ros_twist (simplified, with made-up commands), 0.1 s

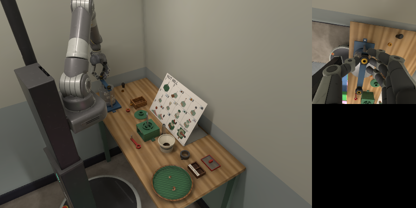R 401 440 1012, -1 0 -100, 100 -9 -1, 26, tips 0 -24 176, 30 18 177, 0 25 178, -30 18 177. Camera -253 -948 1863, 52 61 -60, 76 -65 -1

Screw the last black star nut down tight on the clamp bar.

twist: {linear: {x: 0.000, y: 0.000, z: 0.000}, angular: {x: 0.00, y: 0.01, z: -1.94}}
gripper: {position: 0.011}
thumb: {thumb_x: 0.000, thumb_y: 0.000, thumb_z: 0.000}
index: {index_x: 0.000, index_y: 0.000, index_z: 0.000}
middle: {middle_x: 0.000, middle_y: 0.010, middle_z: 0.002}
ring: {ring_x: 0.000, ring_y: 0.000, ring_z: 0.000}
